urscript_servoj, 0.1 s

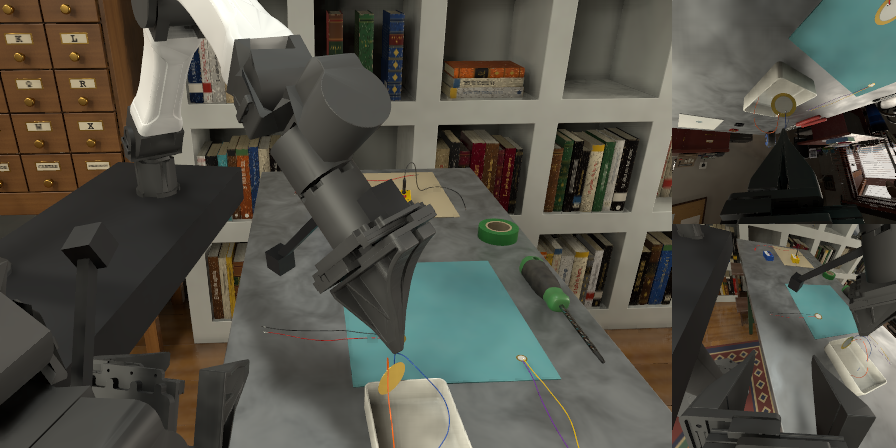R joints -8 5 152 11 32 94, 304 -166 96, 23 83 -52, 97 -18 14, 75. L joints 48 40 79 16 100 10, 461 -113 96, 60 -40 -69, 56 83 0, 0. Camera 466 -523 398, -12 90 -42, 99 13 0
servoj([-0.1445, 0.0952, 2.6563, 0.1896, 0.5555, 1.6450]) # right
rq_move(0) # right
servoj([0.8403, 0.6965, 1.3753, 0.2776, 1.7520, 0.1692]) # left
rq_move(255) # left

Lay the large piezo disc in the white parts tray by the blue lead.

servoj([0.8258, 0.7374, 1.3771, 0.2709, 1.7412, 0.1692]) # left
